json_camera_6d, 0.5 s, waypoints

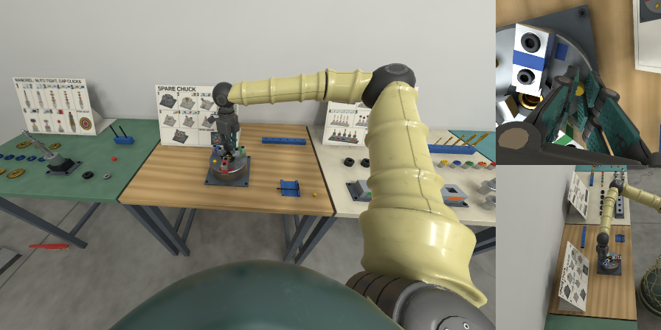R -82 -85 751, 0 71 71, 55 -59 59, 11. Base. Head -15 45. Camera 1426, 0 -71 -71
{"arm": {"position": [-0.082, -0.085, 0.751], "rotation": [-0.835, -0.389, 0.389, 0.550, -0.591, 0.590], "gripper": 0.011}, "base": [0.000, 0.000, 0.000], "head": [-0.261, 0.785]}

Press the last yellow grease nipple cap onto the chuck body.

{"arm": {"position": [-0.081, -0.092, 0.744], "rotation": [-0.835, -0.391, 0.388, 0.551, -0.588, 0.593], "gripper": 0.018}, "base": [0.000, 0.000, 0.001], "head": [-0.259, 0.784]}
